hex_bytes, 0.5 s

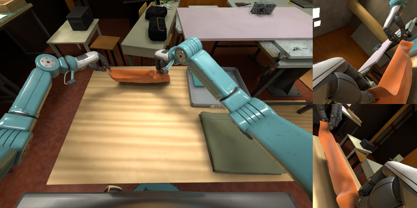R 15 403 489, -11 98 17, -53 -20 82, 0, tips 16 37 125, 21 50 126, 5 51 126. L -245 399 496, 39 84 38, -60 54 -59, 0, tips 15 -39 126, 21 -53 126, 5 -49 127. Base. Head 0 55. Camera 1302, 0 82 57, 100 0 0

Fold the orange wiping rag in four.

78498046E6E97F7856FF880080080080080080080080080079D5AD5277EA78D747FFF800800800800800800800800800800800800800800
